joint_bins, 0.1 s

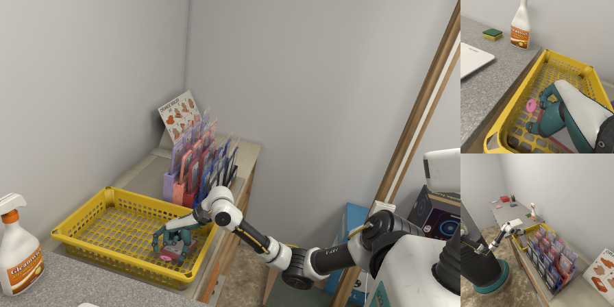R joints 23 23 110 36 -85 23, 541 -270 942, 6 36 -93, 100 -7 4, 42, tips 15 14 125, 21 42 64, 4 99 126, -10 38 59, -21 38 54. Torso joints 341. Base. Camera 339 394 1650, 9 -89 -45, -98 -17 13

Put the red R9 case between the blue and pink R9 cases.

129 120 129 121 124 127 72 128 128 128 128 128 128 128 128 128 128 128 128 128 128 128 128 128 128 128
